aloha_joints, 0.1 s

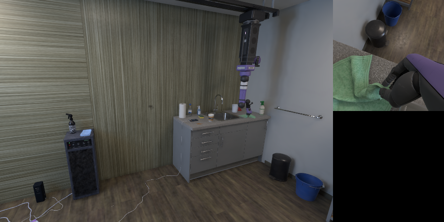R joints -40 -6 105 76 -79 71, 341 141 72, 39 57 -72, -6 -77 -64, 0, tips 18 37 123, 21 50 119, 4 46 116, -12 48 115, -25 51 105. Torso joints 523. Base. Camera -1938 -1733 772, 38 89 -24, 92 -39 0
[-0.705, -0.107, 1.841, 1.319, -1.377, 1.238, 0.00, 0.018, 0.037, 0.123, 0.021, 0.050, 0.119, 0.004, 0.046, 0.116, -0.012, 0.048, 0.115, -0.025, 0.051, 0.105, 0.523, 0.000, 0.000, 0.000]

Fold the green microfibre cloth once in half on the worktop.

[-0.726, -0.087, 1.827, 1.347, -1.384, 1.241, 0.00, 0.020, 0.047, 0.119, 0.020, 0.045, 0.116, 0.004, 0.045, 0.116, -0.012, 0.049, 0.115, -0.025, 0.051, 0.105, 0.523, 0.000, 0.000, 0.000]
